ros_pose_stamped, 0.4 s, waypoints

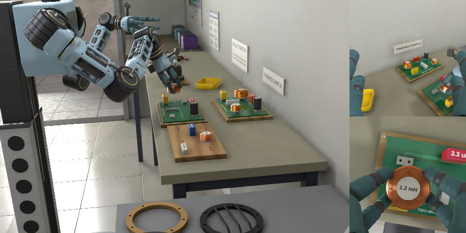R 464 88 97, 43 8 -90, 17 -98 0, 36, tips 20 -25 130, 19 27 130, -19 28 130, -19 -26 130. L 392 329 312, 83 -55 -7, -55 -83 -1, 112, tips 19 66 131, 19 -66 131, -19 -66 131, -19 66 131. Base. Camera 335 -1461 483, 8 95 -31, 99 -10 -5
right_pose: {position: {x: 0.4637, y: 0.0876, z: 0.0971}, orientation: {x: -0.970, y: -0.086, z: -0.226, w: 0.019}}
right_gripper: {position: 0.0358}
right_thumb: {thumb_x: 0.0196, thumb_y: -0.0250, thumb_z: 0.1298}
right_index: {index_x: 0.0186, index_y: 0.0269, index_z: 0.1304}
right_middle: {middle_x: -0.0186, middle_y: 0.0278, middle_z: 0.1305}
right_ring: {ring_x: -0.0186, ring_y: -0.0264, ring_z: 0.1302}
left_pose: {position: {x: 0.3922, y: 0.3288, z: 0.3115}, orientation: {x: 0.700, y: -0.213, z: 0.654, w: 0.193}}
left_gripper: {position: 0.1117}
left_thumb: {thumb_x: 0.0186, thumb_y: 0.0661, thumb_z: 0.1310}
left_index: {index_x: 0.0186, index_y: -0.0662, index_z: 0.1310}
left_middle: {middle_x: -0.0186, middle_y: -0.0662, middle_z: 0.1310}
left_ring: {ring_x: -0.0186, ring_y: 0.0662, ring_z: 0.1310}
base: {forward: 0.0000, left: 0.0000, turn_left: 0.000}

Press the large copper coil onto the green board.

right_pose: {position: {x: 0.4625, y: 0.0935, z: 0.0937}, orientation: {x: -0.970, y: -0.086, z: -0.226, w: 0.023}}
right_gripper: {position: 0.0207}
right_thumb: {thumb_x: 0.0186, thumb_y: 0.0040, thumb_z: 0.1177}
right_index: {index_x: 0.0196, index_y: -0.0191, index_z: 0.1034}
right_middle: {middle_x: -0.0176, middle_y: -0.0192, middle_z: 0.1025}
right_ring: {ring_x: -0.0176, ring_y: 0.0186, ring_z: 0.1042}
left_pose: {position: {x: 0.3921, y: 0.3277, z: 0.3119}, orientation: {x: 0.699, y: -0.214, z: 0.654, w: 0.193}}
base: {forward: 0.0001, left: -0.0001, turn_left: 0.000}
